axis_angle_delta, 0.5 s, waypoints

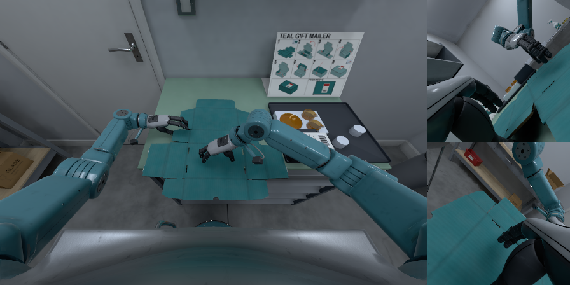R 381 -16 49, 5 0 -100, 1 100 0, 96, tips 15 -9 124, 22 102 125, 4 103 125. L 531 151 39, 12 -67 -73, 1 74 -67, 60, tips 15 -9 124, 21 -84 126, 4 -84 126. Base. Head 0 56. Camera 129 0 540, 56 0 -83, 0 -100 0

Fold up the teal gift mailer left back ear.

right position: 6.4 -1.4 -2.7; rotation: 0.02 -0.93 -0.37 3.6; thumb: 0.0 0.0 0.1; index: 0.0 0.0 0.1; middle: 0.0 0.0 0.0
left position: 0.0 0.0 0.0; gripper: 6.1; index: 0.0 0.0 0.0; middle: 0.0 0.0 0.0
base: 0.0 0.0 0.0
head: 0.1 -0.1
